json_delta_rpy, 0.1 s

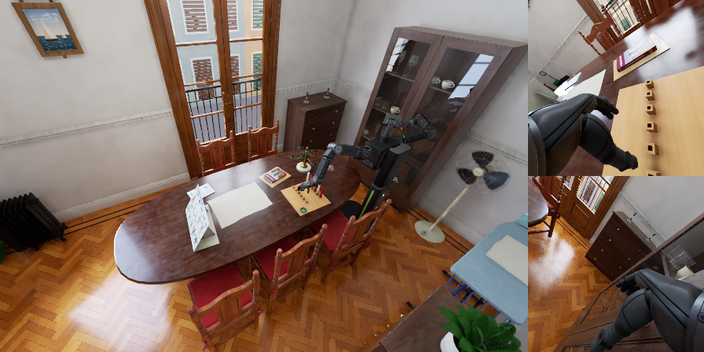R 214 -644 343, 0 0 -100, 100 0 0, 81, tips 13 -10 103, 18 89 104, 3 90 105, -11 90 102, -24 88 86. L 176 725 121, -1 -1 -100, -83 -55 2, 68, tips 13 1 104, 20 -80 106, 5 -80 105, -8 -34 55, -18 -33 50. Base. Camera -795 1778 1497, 63 -41 -66, -52 -85 3

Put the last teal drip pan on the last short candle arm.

{"left": {"position": {"x": -18.5, "y": 12.7, "z": -8.1}, "rotation": {"roll": 0.1, "pitch": 0.1, "yaw": 1.1}}}
